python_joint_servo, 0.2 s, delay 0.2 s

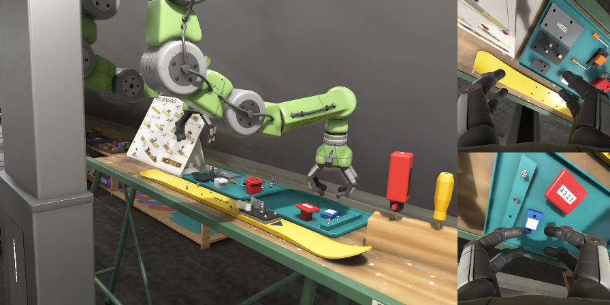R joints 9 -2 51 51 148 113 17, 557 -255 924, 12 6 -99, -45 89 0, 30, tips 18 -23 131, 18 23 131, -18 23 131, -18 -23 131. L joints 8 -24 79 54 125 141 -123, 468 251 1010, 0 0 -100, 49 -87 0, 94, tips 18 55 147, 18 -55 147, -18 -55 147, -18 55 147. Torso joints 829. Base. Camera -359 -856 1249, 65 73 -20, 75 -66 4
right.servo_j([0.164, -0.044, 0.885, 0.885, 2.581, 1.968, 0.302])
right.gripper.move(0.030)
right.move_thumb(0.018, -0.023, 0.131)
right.move_index(0.018, 0.023, 0.131)
right.move_middle(-0.018, 0.023, 0.131)
right.move_ring(-0.018, -0.023, 0.131)
left.servo_j([0.137, -0.417, 1.376, 0.951, 2.186, 2.460, -2.146])
left.gripper.move(0.094)
left.move_thumb(0.018, 0.055, 0.147)
left.move_index(0.018, -0.055, 0.147)
left.move_middle(-0.018, -0.055, 0.147)
left.move_ring(-0.018, 0.055, 0.147)
torso.move(0.829)
base.move(0.000, 0.000, 0.000)

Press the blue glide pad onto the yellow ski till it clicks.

right.servo_j([0.125, -0.032, 0.821, 0.959, 2.478, 1.965, 1.078])
right.gripper.move(0.031)
left.move_thumb(0.018, 0.055, 0.146)
